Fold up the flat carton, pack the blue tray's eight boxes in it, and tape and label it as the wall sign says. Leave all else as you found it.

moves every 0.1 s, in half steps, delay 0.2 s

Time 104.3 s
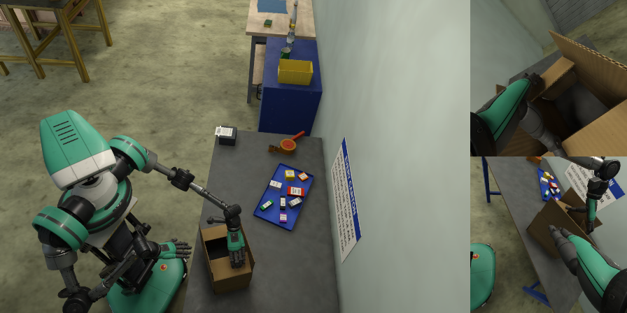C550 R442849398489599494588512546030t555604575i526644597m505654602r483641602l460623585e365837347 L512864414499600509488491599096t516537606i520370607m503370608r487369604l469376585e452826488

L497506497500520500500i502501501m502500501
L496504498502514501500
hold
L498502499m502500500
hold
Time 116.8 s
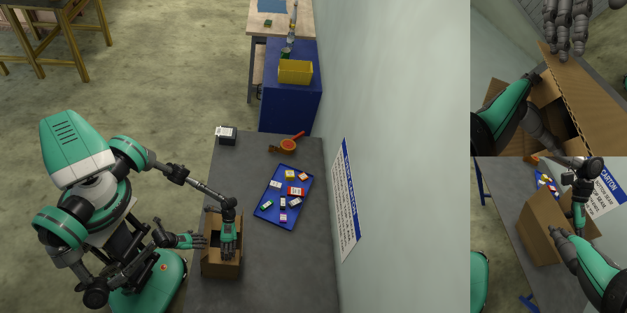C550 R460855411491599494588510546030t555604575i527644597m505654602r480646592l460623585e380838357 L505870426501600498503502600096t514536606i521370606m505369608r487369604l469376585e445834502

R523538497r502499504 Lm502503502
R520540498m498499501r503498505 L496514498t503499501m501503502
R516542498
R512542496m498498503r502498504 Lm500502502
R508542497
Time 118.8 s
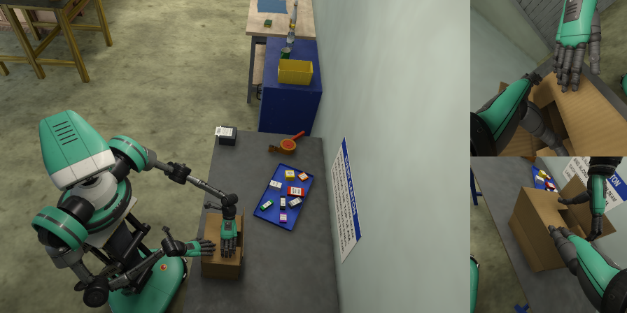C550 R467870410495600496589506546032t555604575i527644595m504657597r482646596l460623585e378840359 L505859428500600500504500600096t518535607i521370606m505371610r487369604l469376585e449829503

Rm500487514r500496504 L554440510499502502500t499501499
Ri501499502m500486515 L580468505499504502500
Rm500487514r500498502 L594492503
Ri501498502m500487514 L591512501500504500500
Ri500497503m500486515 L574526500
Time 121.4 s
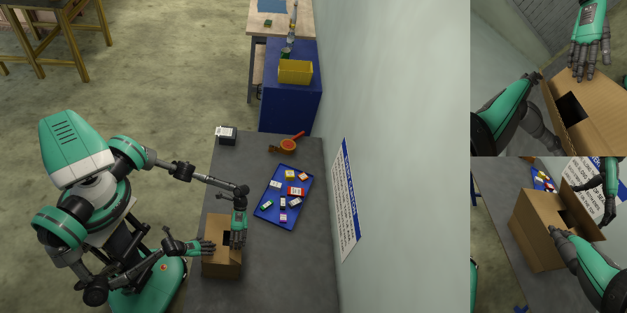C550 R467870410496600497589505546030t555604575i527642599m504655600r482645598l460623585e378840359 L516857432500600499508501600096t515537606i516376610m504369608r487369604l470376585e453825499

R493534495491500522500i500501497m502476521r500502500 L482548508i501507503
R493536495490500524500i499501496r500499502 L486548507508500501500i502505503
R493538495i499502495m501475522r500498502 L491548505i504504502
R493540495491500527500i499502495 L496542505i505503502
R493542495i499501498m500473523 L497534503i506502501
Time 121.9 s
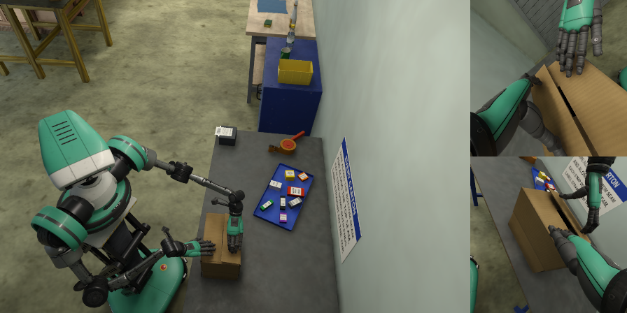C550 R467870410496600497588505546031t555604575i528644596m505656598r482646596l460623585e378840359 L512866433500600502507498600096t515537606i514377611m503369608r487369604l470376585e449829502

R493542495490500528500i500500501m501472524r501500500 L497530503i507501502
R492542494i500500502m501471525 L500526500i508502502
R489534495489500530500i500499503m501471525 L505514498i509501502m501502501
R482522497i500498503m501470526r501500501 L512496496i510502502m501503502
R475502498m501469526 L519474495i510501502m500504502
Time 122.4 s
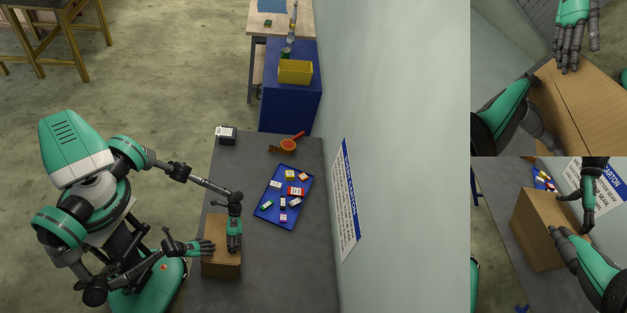C550 R467870410495600497588506546032t555604575i527645594m504657597r482646595l460623585e378840359 L511868434500600500506500600096t516537606i515374608m504367607r487369604l470376585e449830502

R467482497m501469526r500499502 L526452494i507500501m500503502
R466464494m501470523 L526434494i503500501m500500501
R468450484m498475518 L518420494i499499500m500499500
R476436470m497480512 L508420492i495497498
R484428454m497488507 L502438494i494497497
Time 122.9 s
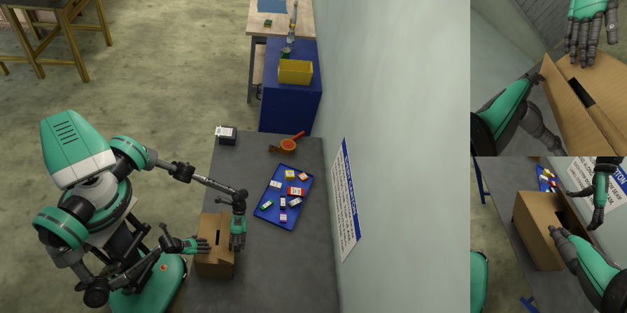C550 R461863410488599494587514547022t555604575i527643597m508639615r482645597l460623585e379838357 L517857433500600504507496600096t516537606i528374610m504370609r487369604l470376585e455823498

R493434454m497497502 L500464496i495498498
R499450465498500506500m498517490
R500472480m499522485
R499488493m500520485
Rm501511490 L499500502
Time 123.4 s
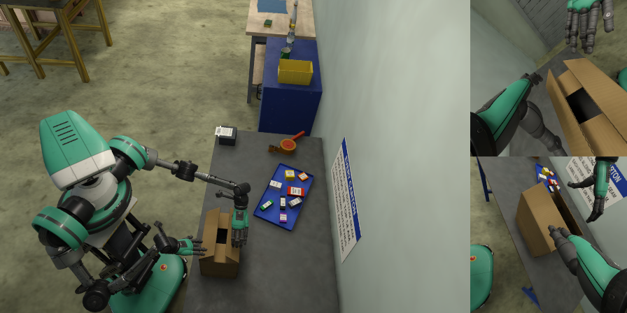C550 R458847401483598492587519546022t555604575i527643597m504639616r482645598l460623585e383834353 L517846432500600505507495600096t516537606i521370607m504370609r487369604l470376585e457820497

Rm501508492
Rm500506494
Rm500504496
hold
Rm500501499
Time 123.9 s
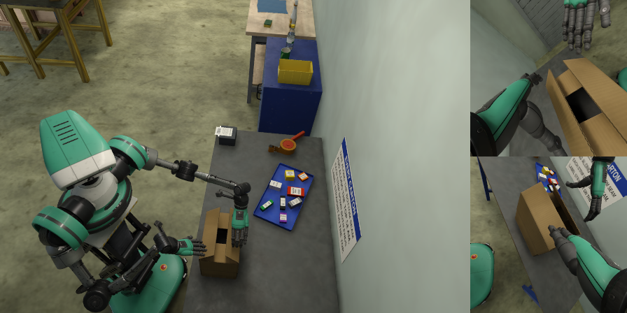C550 R458847401482598492587519546029t555604575i527643597m504654602r482645598l460623585e383833353 L517846432500600505507495600096t516537606i521370607m504370609r487369604l470376585e457820498

Rm500500499
hold
hold
R500490500 L504498510500498500500
R500476500 L509494525498494499500
R500456500 L519488549498488499500
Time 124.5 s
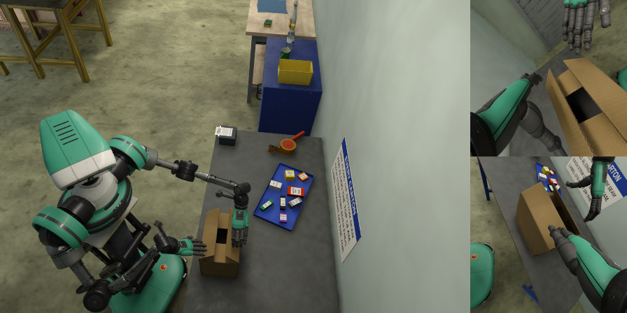C550 R458846400482598492587519546029t555604575i527643597m504653601r482645598l460623585e383833353 L518846433500600505507495600096t516537606i521370607m504370609r487369604l470376585e457820498

R499444502 L528484568498484499500
R499450502 L534480584498480499500
R499464502m500500501 L538480592498478499500
R500482500 L539478594498478499500
L539478594498478499500
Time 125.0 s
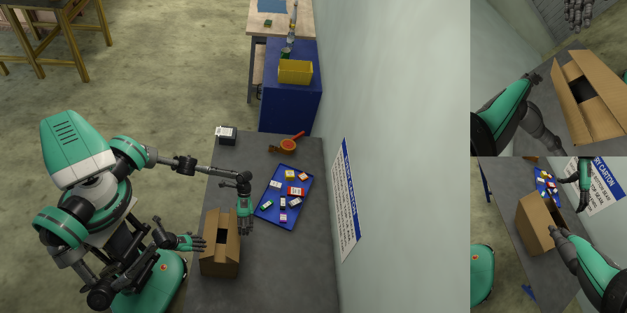C550 R458835401482598492587519546030t555604575i527643597m504654601r482645598l460623585e388830353 L524842450500600503492497600096t516537606i521370607m504370609r487369604l470376585e456819508

L537478593498478499500
L537480593498478499500
Rm500500499 L535480588498480499500
L532482579498482499500
Rm500500499 L524486558498486499500
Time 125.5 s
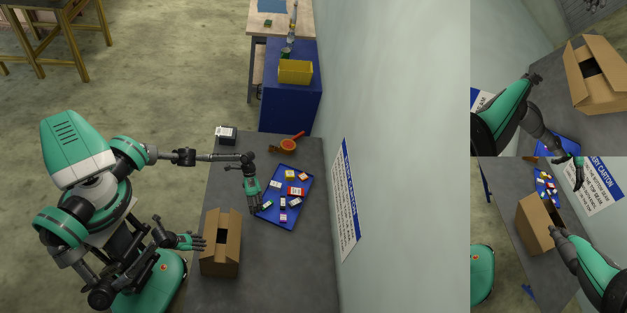C550 R458834401482598492587519546029t555604575i527643597m504653602r482645598l460623585e389829353 L535836476500600500472500596096t516537606i521370607m504370609r487369604l470376585e455815517

L515490537500490500500
L506494516
hold
hold
hold
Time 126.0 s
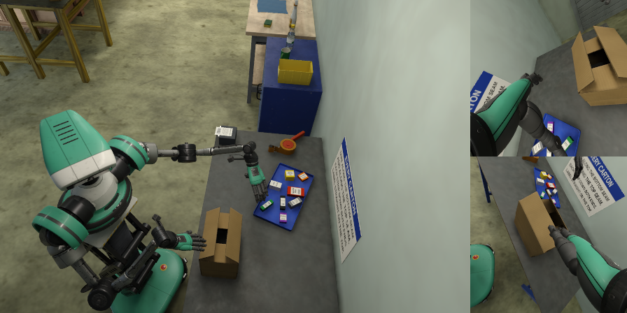C550 R458834401482598492587519546029t555604575i527643597m504653601r482645598l460623585e389829353 L537835482500600500466500594096t516537606i521370607m504370609r487369604l470376585e455812520

hold
B500501500
B500504500
B499508500
B499513500
B498518500
B498523500
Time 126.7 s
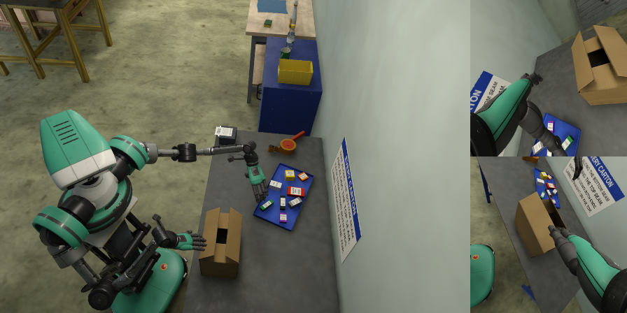C550 R459834403482598492587519546029t555604575i527643597m504653601r482645598l460623585e390829356 L538835484500600500466500594096t516537606i521370607m504370609r487369604l470376585e456812522

B497527500
B497531499
B497535499
B497539500
B496542500
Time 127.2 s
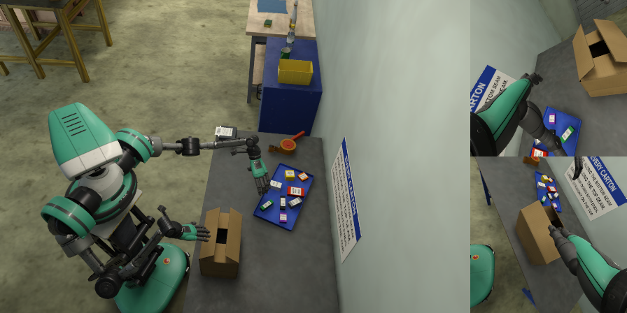C550 R463834416482598492587519546029t555604575i527643597m504653601r482645598l460623585e394829369 L543835498500600500466500594096t516537606i521370607m504370609r487369604l470376585e461812536

B495545500
R499498502 B495548499
B495551500
B495553499
B495554500
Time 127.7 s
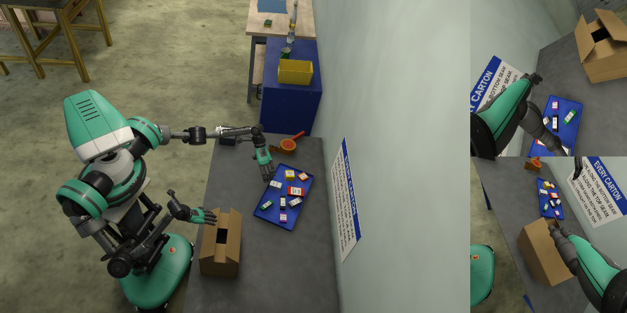C550 R470834436482598492587519546029t555604575i527643597m504653601r482645598l460623585e402829391 L550835518500600500467500594096t516537606i521370607m504370609r487369604l470376585e468812558

L501500503 B495556499
B495558500
B495559499
B494558500
B494558499
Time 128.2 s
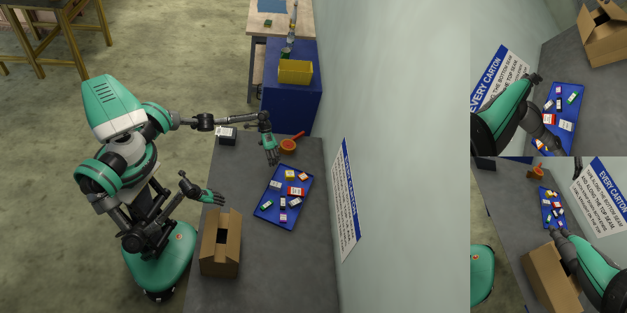C550 R481834466482598492587519546029t555604575i527643597m504653601r482645598l460623585e411829419 L560835547500600500467500594096t516537606i521370607m504370609r487369604l470376585e478812585

B494558499
B495558499
B495557500
B495555500
B495553500
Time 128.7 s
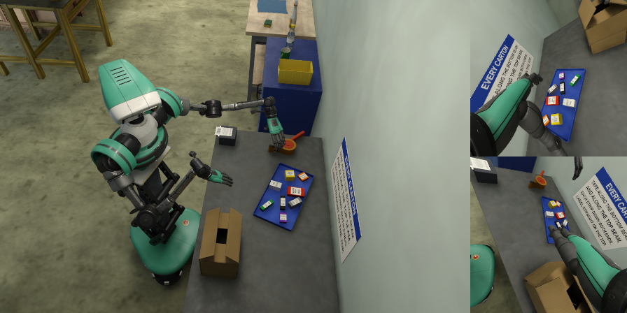C550 R489834491482598492587519545029t555604575i527643597m504653601r482645598l460623585e421829447 L569835572500600500467500594096t516537606i521370607m504370609r487369604l470376585e488812613

B495551499
B495549499
B495546499
B496542500
B497539500
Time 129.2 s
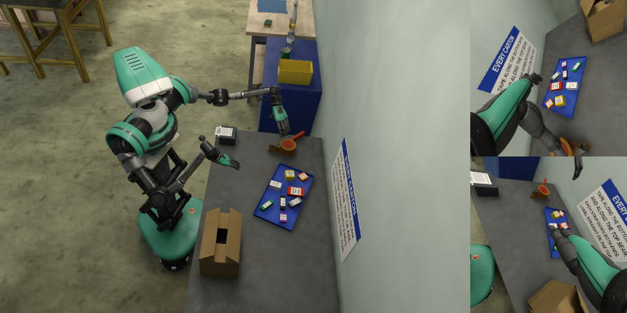C550 R498834516482598492587519545029t555604575i527643597m504653601r482645598l460623585e429829471 L578835597500600500467500594096t516537606i521370607m504370609r487369604l470376585e497812637

B497535500
B497532500
R499500497 B497527500
B498523500
B498519499
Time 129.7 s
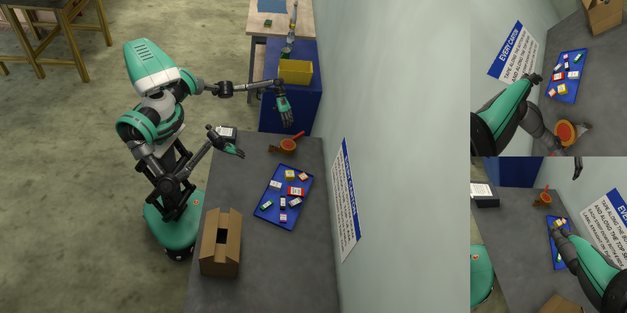C550 R504834533482598492587520545029t555604575i527643597m504653601r482645598l460623585e435829487 L584835615500600500467500594096t516537606i521370607m504370609r487369604l470376585e503812654

B498514500
B499509500
B500504500
hold
hold
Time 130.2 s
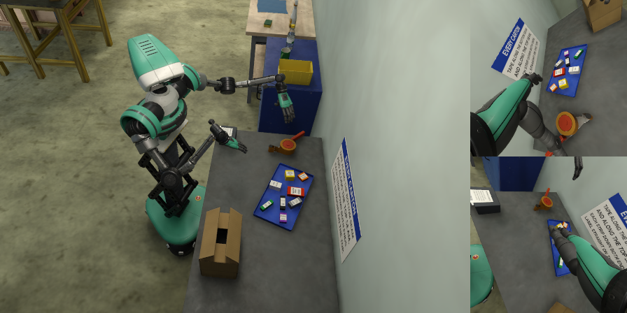C550 R507834541482598492587520545029t555604575i527643597m504653601r482645598l460623585e437829494 L587835622500600500467500594096t516537606i521370607m504370609r487369604l470376585e505812660

hold
hold
hold
hold
R500506500e501506498 L500506500e500508500
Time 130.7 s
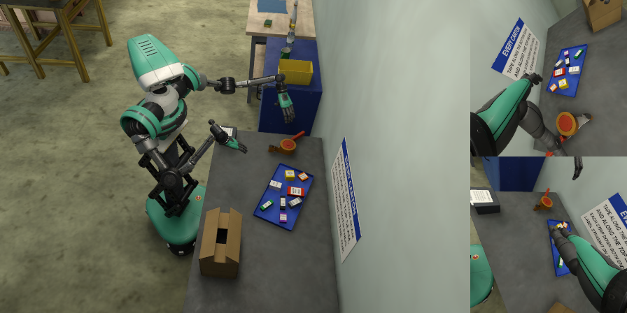C550 R507834540482598492587519545029t555604575i527643597m504653601r482645598l460623585e437829493 L587835621500600500467500594096t516537606i521370607m504370609r487369604l470376585e505812660

R501518498e502516496 L501518498e501520498
R498530499e502530494 L499532497e501534498
R500538500e504540495 L500540500e503544499
R500548500e502546494 L499548502e502552501
R500556500e500550494 L500556500e500554500
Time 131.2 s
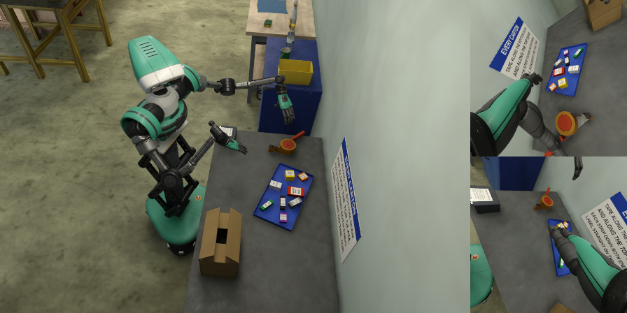C550 R507839540482598492587519545029t555604575i527643597m504653601r482645598l460623585e437834493 L587839621500600500467500594096t516537606i521370607m504370609r487369604l470376585e505818659

R500550500e502548494 L500550500e502552501
R500548500e503548497 L500546500e502550501
R500542500e506546496 L500540500e504548502
R500542500e506546496 L500544500e504548502
R500542500e506546496 L500544500e504548502
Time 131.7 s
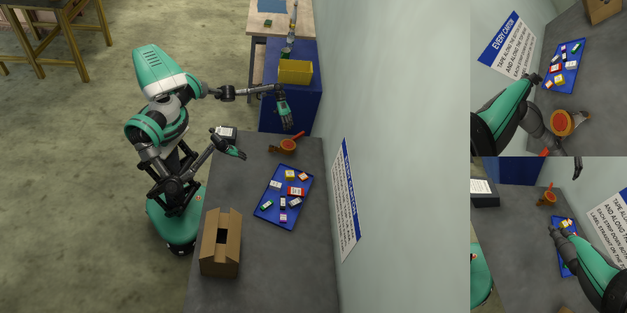C550 R507852540482598492587519545029t555604575i527643597m504653601r482645598l460623585e437847491 L587853621500600500467500594096t516537606i521370607m504370609r487369604l470376585e505832660

R500542500e506546496 L500542500e504548502
R498542499501500503500e507546494 L500542500e504548502
R498542499e509546495 L500542500501500503500e506548502
R500544500e509548495 L500544500e506550502
R500544500e509550495 L500544500e505552504
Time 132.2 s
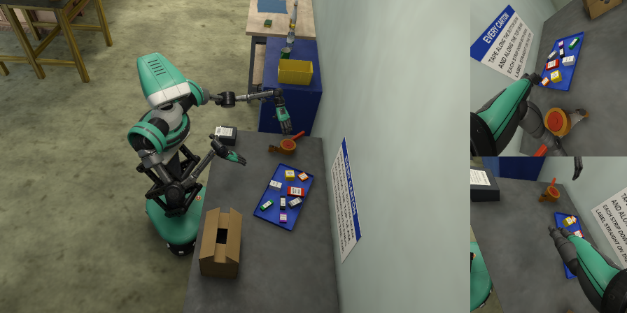C550 R507863540481598493587520545029t555604575i527643597m504653601r482645598l460623585e439859490 L587864621500600500467500594096t516537606i521370607m504370609r487369604l470376585e506844660

R500544500e509550495 L500544500e502554505
R500542500e509550495 L500544500e502554505
R500544500e509550495 L500544500e502554505
R500544500e509550495 L500544500e502554505
R500544500e509550493 L500542500e502552505
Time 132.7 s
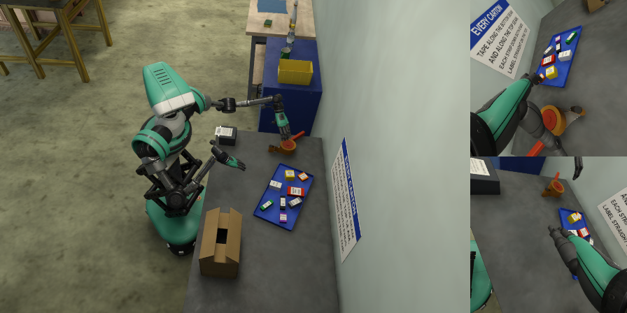C550 R507876540481598493587520545029t555604575i527643597m504653601r482645598l460623585e441872489 L587877621499600501467499595096t516537606i521370607m504370609r487369604l470376585e507857661

R500540500e511550494 L499540502e504552506
R498540499e511550494 L499540502498500499500e503552508
R497536501e514548493 L498536499e504550506
R500528500499500497500e520544493 L498526499e506546507
R500516500e518530494 L499514502e507532505
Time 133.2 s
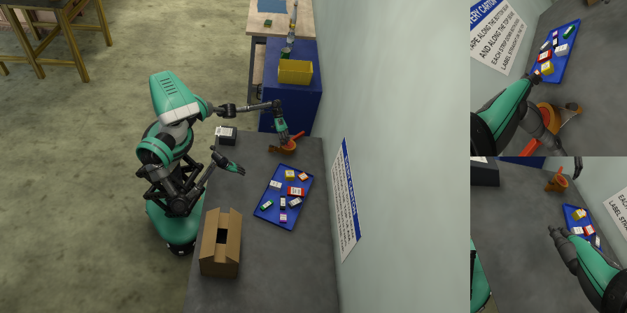C550 R507886540481598493587520545029t555604575i527643597m504653601r482645598l460623585e444884487 L587887621500600500467500595096t516537606i521370607m504370609r487369604l470376585e508871663

L499504502
L500496500501500498500
R497500501
L498504499500500500500
hold
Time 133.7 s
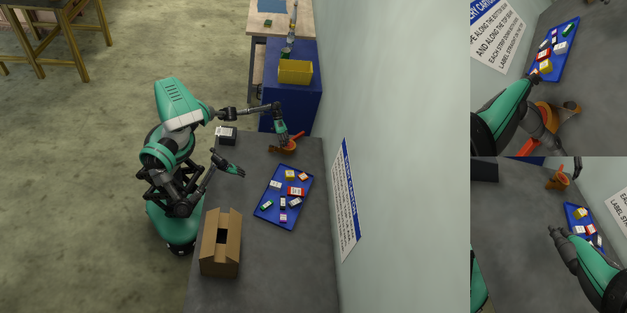C550 R507888540483598492587519545029t555604575i527643597m504653601r482645598l460623585e447888487 L587888622501600500467500594096t516537606i521370607m504370609r487369604l470376585e509874663

R500502500
Re499476471
Re500452448
R498502499e498436436
Re498434443
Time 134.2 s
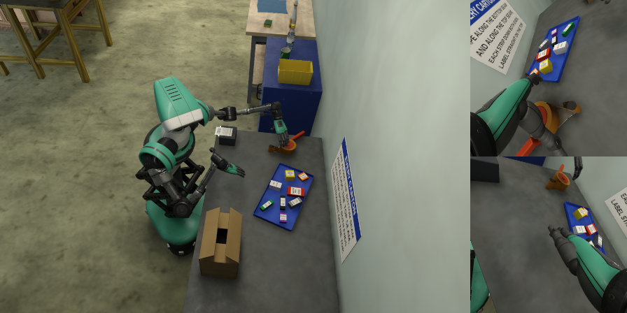C550 R507888540482598492587519545029t555604575i527643597m504653601r482645598l460623585e447883482 L587889621500600500467500594096t516537606i521370607m504370609r487369604l470376585e509874663

Re497432449
Re497430455
R500500500502500501500e499444467
Re498470484
hold
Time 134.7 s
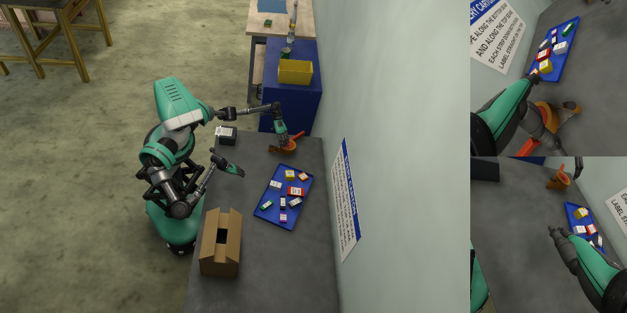C550 R507888540483598492587519545029t555604575i527643597m504653601r482645598l460623585e447867469 L587889621500600500467500594096t516537606i521370607m504370609r487369604l470376585e509874663

hold
R498502499
Lt500499501i500501501m500502501r500502501l501502502
R500496496504502502500 L511500500t500495505i500505505m500505505r500505505l502505506
R500488489507504503500 L525500502
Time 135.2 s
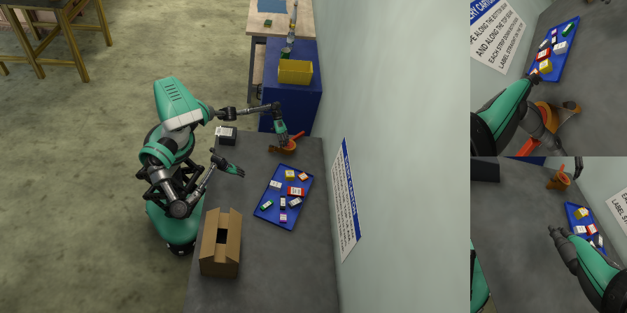C550 R507889540482598493587519545029t555604575i527643597m504653601r482645598l460623585e446866469 L587889621500600500467500594096t516537606i521370607m504370609r487369604l470377585e509874663

R503476477514508508500 L551502502i500506505m500505504r500505504l501503503
R503464467523514512500 L577504502t500497503i500506504m500505504r500506504
R505456457530518512500 L577502502500500500500t500497502
R505452452533518514500 L556500502500502500500t499497502
R505452452532518516500 L530500502m500501500
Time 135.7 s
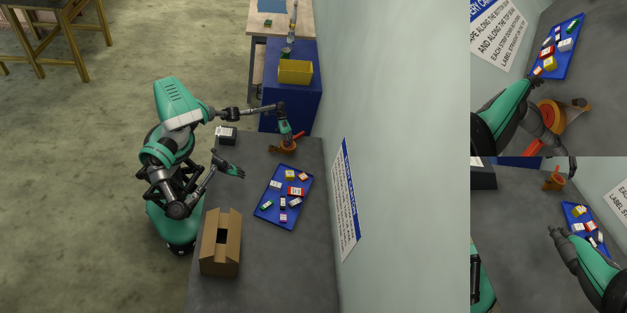C550 R507883536476597506589519541029t555604575i527643597m504653601r482645598l460623585e441865466 L599890622500600500467500594096t516531612i521378614m504377615r488377611l472382592e518867655

R504452454532518516500 Lt500495503i500504502m500503501
R504454454532518516500 L502500501t500499501i500499500m499500500
R504454454534518517500 Lt500501499
R504456454534518517500 Lt500501499i500498499m500499499
R504456454533518514500
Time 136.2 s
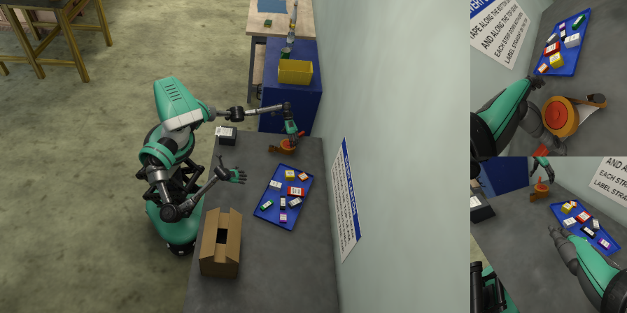C550 R508870525468587538593520532029t555604575i527643597m504653601r482645598l460623585e435864462 L604890623500600500468500595096t515527615i521380615m504380617r488378612l472382592e521864651

R504454454533518514500
R503454456532518516500
R503456456532518516500
R503458456532518516500
R503458456532518516500
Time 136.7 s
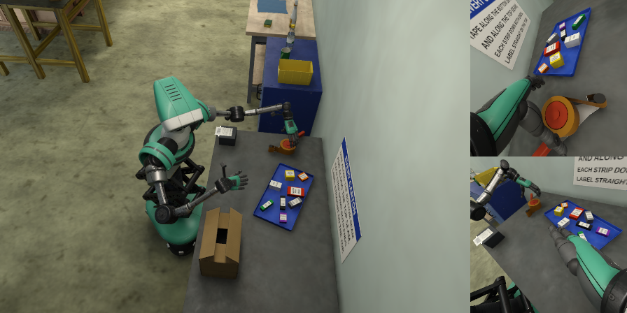C550 R509857514466564569594524523029t555604575i527643597m504653601r482645598l460623585e430864461 L605890622500600500468500595096t515527614i521379615m504379616r488378612l472382592e521864652

R503456456533518514500
R503456458533518514500
R501456457534518517500
R501456457534516517500
R501458457533516514500
